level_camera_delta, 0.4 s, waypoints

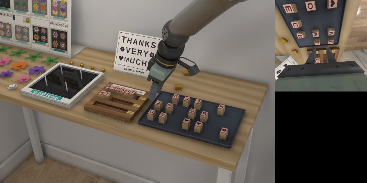R 28 630 957, -27 95 14, -45 0 -89, 35. Base. Camera 705, -2 55 84, 100 4 0

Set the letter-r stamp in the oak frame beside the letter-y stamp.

R651513440500499499500 B500500500
